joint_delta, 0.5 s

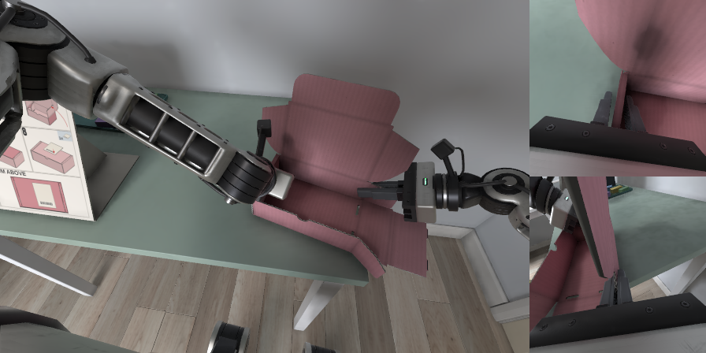R joints 31 53 -46 98 -66 49 -69, 448 -127 35, 18 87 -46, 98 -20 0, 2. L joints 94 26 -124 119 -150 69 -77, 456 73 24, 67 -7 -74, -20 -97 -9, 22. Torso joints 324. Base. Head 12 50. Camera 114 16 433, 63 13 -77, 21 -98 0

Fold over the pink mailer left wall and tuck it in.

R500501499498497501500498 L522530522511564453480500 B500500500 E500500
